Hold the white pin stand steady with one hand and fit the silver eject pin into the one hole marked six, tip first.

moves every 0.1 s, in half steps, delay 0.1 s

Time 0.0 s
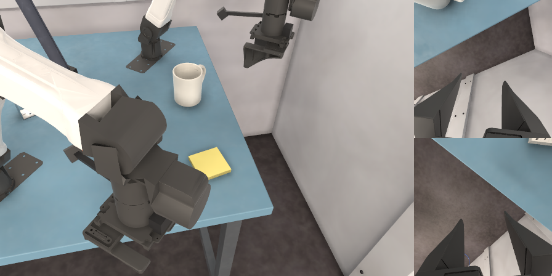C547 R469632317498600502544499590075 L534634450498600501544500590075

hold
R497500506501496497500 L497490495497504499500
R494500517502490492500 L490476487495512499500
R487500529504482486500 L481460476489522497500
R483498542504474479460 L473444462484530496485
R482498548504468475460 L466440455483532494500
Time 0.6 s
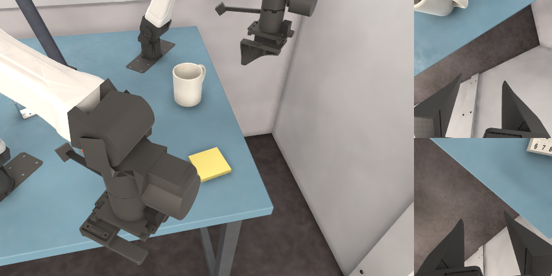C547 R467632322505600504534494594071 L531628446498600495556506583060

R483502550505466474460 L463444452482534492500
R483504547506468475468 L459454454482534492500
R482506545506468475500 L458458453480536493500
R482504545506468475500 L455464452482536497500
R484504544506468475500 L454470450485536497500
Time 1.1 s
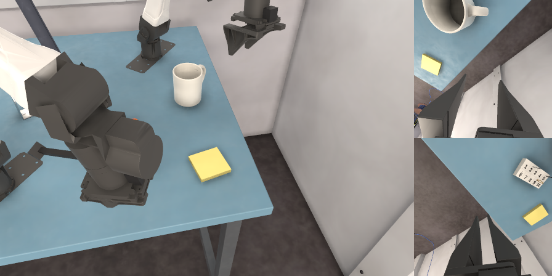C547 R462633333524596513505485599017 L522617434499598479578514561060

R486506543505468474500 L452474447485536497500
R485508541505466474500 L450476443484536500500
R484508540505466474500 L449482442484536500500
R486508539506468475500 L449488442483536498500
R486510536505468476500 L452496442484536496500
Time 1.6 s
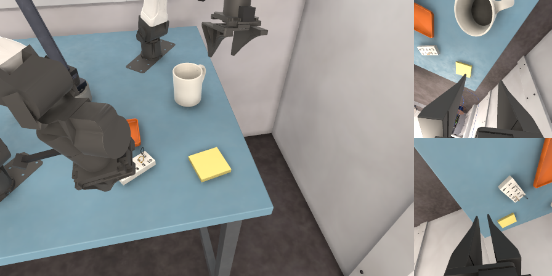C547 R458635343539588527474482595017 L510614420491594468592520533060

R486510536505468476500 L452502442482536497500
R486512536505468474500 L450508443482536497500
R487512533505468474500 L450512443482536497500
R489514532506468475500 L450518443482536497500
R490514531506466475500 L452522442482536497500
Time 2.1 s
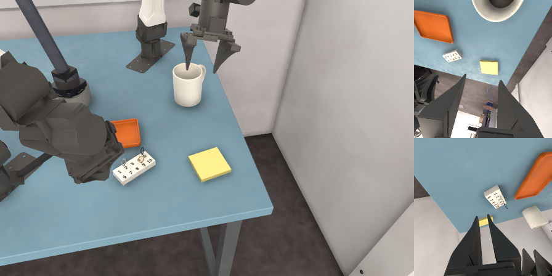C547 R455638351546578543446486583017 L498616405482589459598519500060

R490516527505468474500 L450526443482536497500
R491514524505468474500 L451528445482536497500
R492514521505470476500 L451538445482536497500
R492514518506474478500 L452546447483536498500
R493512516503478482500 L454552450485536497500
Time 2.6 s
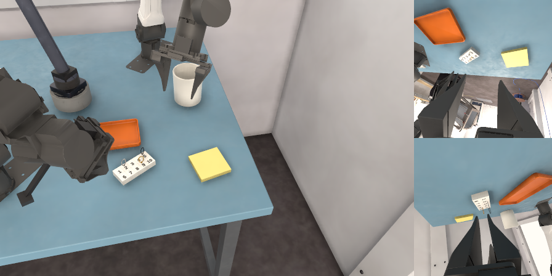C547 R453641357548566559425496566017 L486624392471583452594514468060

R495510512504484486500 L456556449485536497500
R500504507502490492500 L457556451485536497500
L458558453483536498500
L462558460485534497500
L466556466486530496500
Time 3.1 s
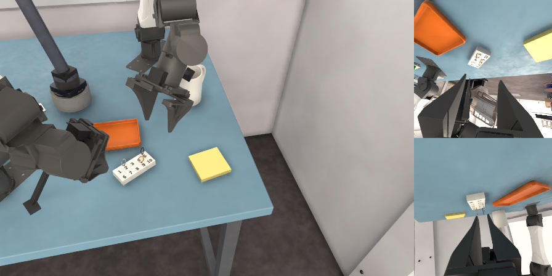C547 R452642359547562563420500559017 L476637380458577451580505440060

L473546474490524499500
L479536480493520500500
L487524487496512500500
L492514495
L497508499498502501500
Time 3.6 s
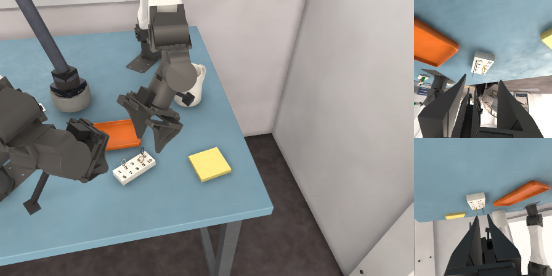C547 R452642359547562563420500559017 L472644376453575453571500430060

hold
hold
R500502504 L493508500500504500500
R503500510499498498500 L493516500498506501500
R508498514498498497500 L495526499499508503500
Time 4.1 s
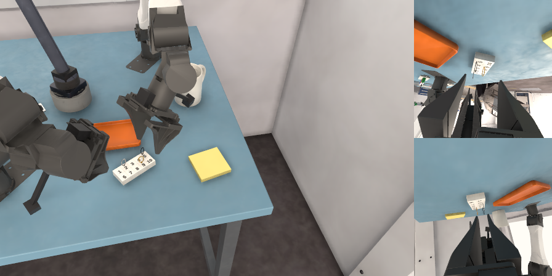C547 R452642359547562563420500559017 L472644376453574453570500429060

R511498519498498497500 L498536501499508503500
R512498521500498496500 L498542501499506503500
R514500520500498496500 L498544501499504503500
R512500516 L500536500
R508500514 L503528501
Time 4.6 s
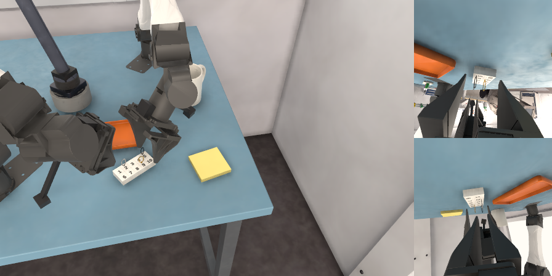C547 R456642364547561564418503558017 L472653376449573455567501425060

R505500509499500498500 L503518501
R502500503
hold
R500502500500500500500
hold
L501506502500500500494
L496506498
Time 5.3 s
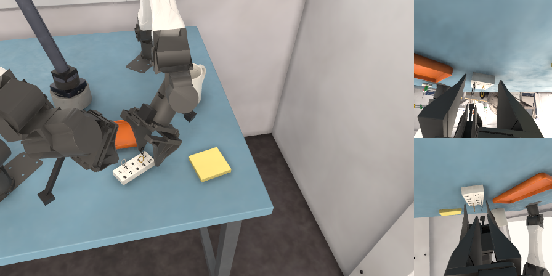C547 R457642365548560564418504558017 L472655376449573455567500426056

L492504495499502503494
L494502494
L496500493498500501494
L499500494500500500500
L498502497500500500494
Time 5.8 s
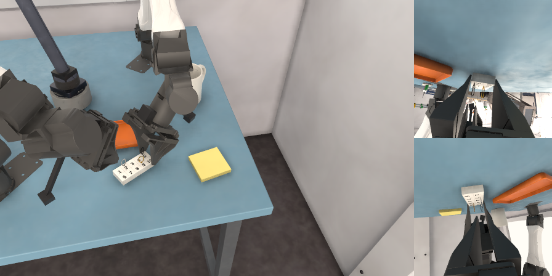C547 R457642365548560564418504558017 L471655375448572454566501425042

hold
hold
L499502498
L499502498500502500494
hold
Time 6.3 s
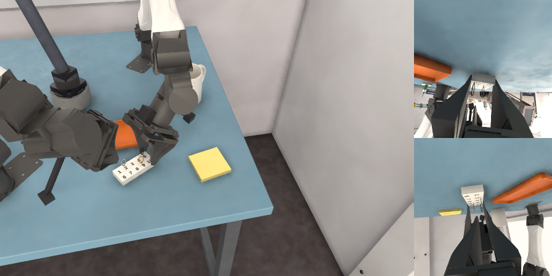C547 R457642365548560564418504558017 L471655375448572454567501425040

hold
R501514506501500502500
R504530511502500503500
R509540516
R512542516
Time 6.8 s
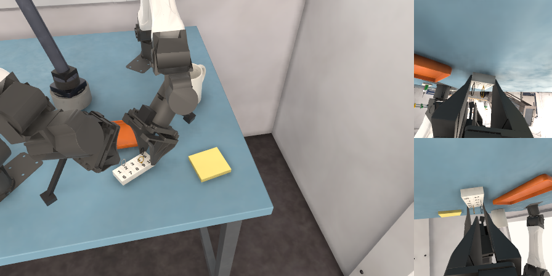C547 R457645367547560564418502558017 L471655375448572455566500425039

R511534514501502502500
R507524512
R502514508
hold
hold
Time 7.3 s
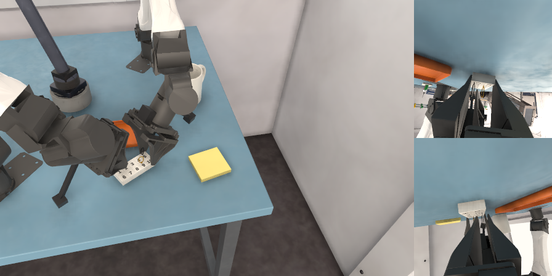C547 R459651370547560564419502558017 L471655375448572455566500425039

hold
R504494500499500498500
R511486498499500494494
R511484498
hold
R506492499498500497496
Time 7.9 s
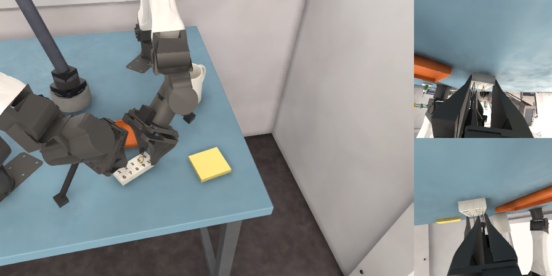C547 R460649370548559564419503558011 L471655375448572455566500425039

R504496500
R504496500499500498497
hold
hold
R504496500
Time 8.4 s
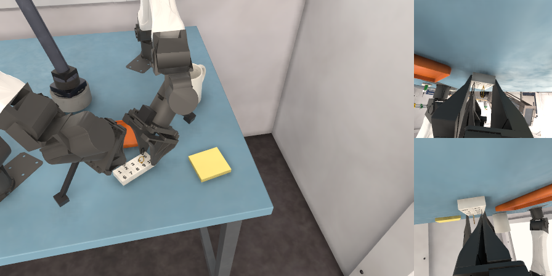C547 R460649370548559564419504558000 L471655375448572454566500425039

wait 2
R504492500499500498500
R502486499
R502480499
R503478501
R502476499
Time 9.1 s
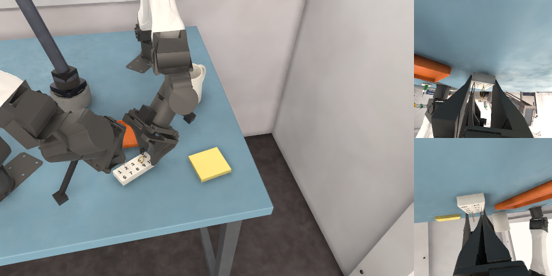C547 R460647370548559564419504558000 L471655375448572454566500425039

R501476497500500500500
R502482487
R501492478501500502500
R502498471
R503500473
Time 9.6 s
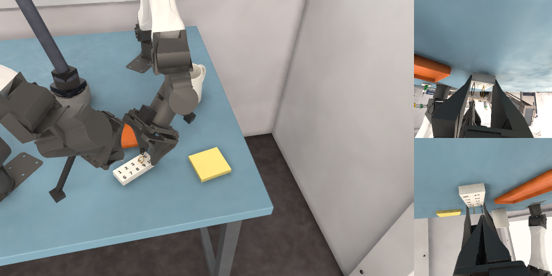C547 R460643367548560564419503558000 L471655375448572454566500425039

R501506478
R499514487
R499512494
R499508498501500502500
hold
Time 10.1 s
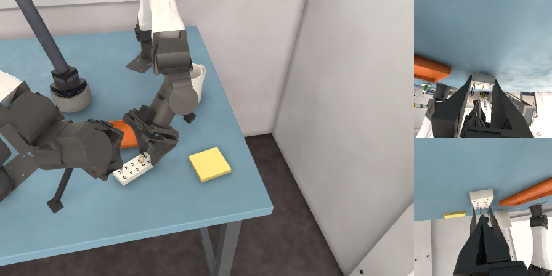C547 R460645363548560564419503558000 L471655375448572454566500425039

hold
R500502500
R503504501
R502506499501500502500
R501508497
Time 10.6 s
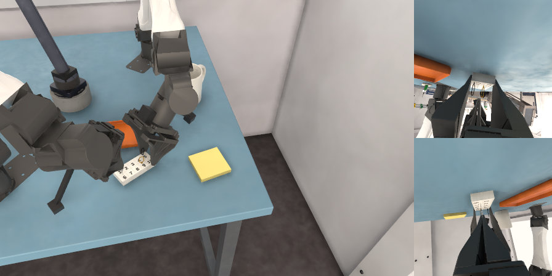C547 R461646363548560564419502558000 L471655375448572454566500425039

hold
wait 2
R501504502
R501508502
R499514498501500497500
R499516498
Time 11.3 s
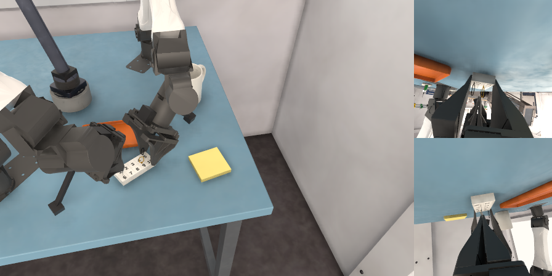C547 R461648363547560564419501558000 L471655375448572454566500425039

R498514501501500497500
hold
R499506503
hold
hold
R499504498500500500517
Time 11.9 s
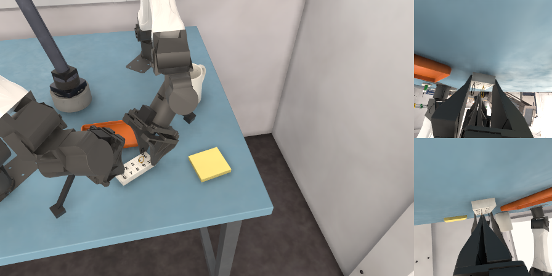C547 R461649363548559565419502558000 L471655375448572454566500425039

hold
hold
hold
R497502499
R493484492501500497500
R484466484500500496500 L496502500501500502521
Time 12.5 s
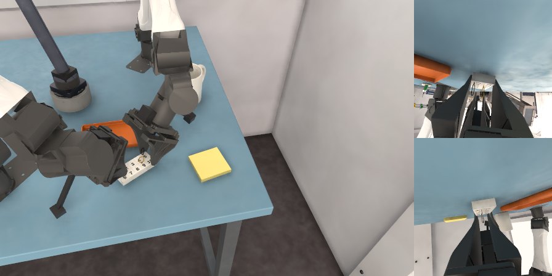C547 R460649362548559565419503558017 L471655375448572454566500425039

R469450474
R453446467 L497498499
R441450467499500498500 L503480501500500500500
R438456469 L506460503497500499500
R450466478 L509440507
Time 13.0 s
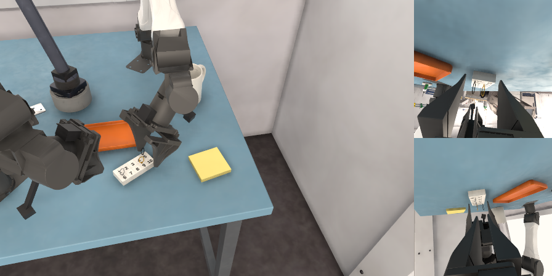C547 R448638355549559564419504558017 L472652375448573455567501426060

R469476486 L515430510
R485486495 L523428515
L526434520
L522450517
L513466511
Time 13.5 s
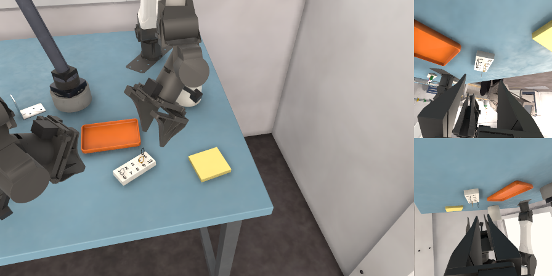C547 R443635353549559564419504558017 L477638379449572454567500426060

L506480506
hold
hold
L502488499
hold
hold
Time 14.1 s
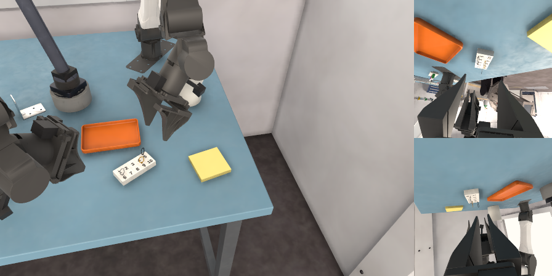C547 R443635353549559564419504558017 L477637380449573454567500426060

hold
hold
hold
hold
hold
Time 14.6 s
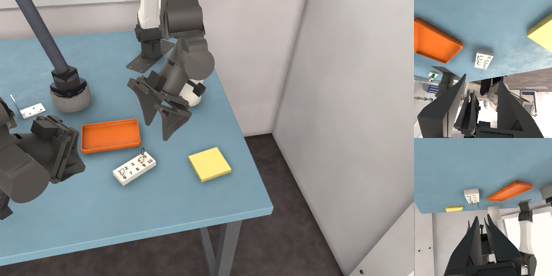C547 R443635353549559564419504558017 L477637380449573454567500426060

hold
hold
hold
hold
hold
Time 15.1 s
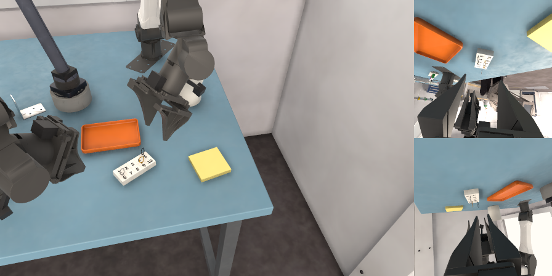C547 R443635353549559564419504558017 L477637380449573454567500426060

done
